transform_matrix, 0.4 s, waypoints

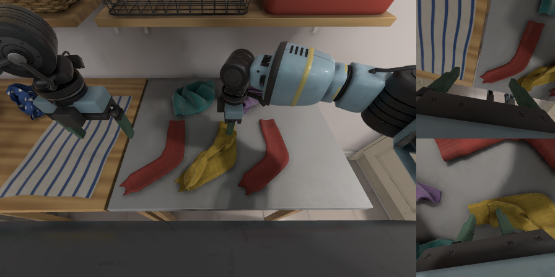R 538 -73 35, 0 -1 -100, -100 3 0, 45. L 421 249 152, 0 0 -100, 0 -100 0, 110. Base. Head 0 56. Camera 189 0 467, 56 0 -83, 0 -100 0
right matrix: -0.028 -1.000 -0.003 0.538 -1.000 0.028 -0.010 -0.073 0.010 0.003 -1.000 0.035; gripper: 0.045
left matrix: 1.000 0.000 0.004 0.421 0.000 -1.000 -0.002 0.249 0.004 0.002 -1.000 0.152; gripper: 0.110
base: 0.000 0.000 0.000
head: -0.002 0.975

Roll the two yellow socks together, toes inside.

right matrix: -0.035 -0.999 0.000 0.538 -0.999 0.035 -0.004 -0.074 0.004 -0.001 -1.000 0.035; gripper: 0.048
left matrix: 1.000 0.001 0.000 0.421 0.001 -1.000 0.000 0.249 0.000 0.000 -1.000 0.152
head: -0.003 0.972
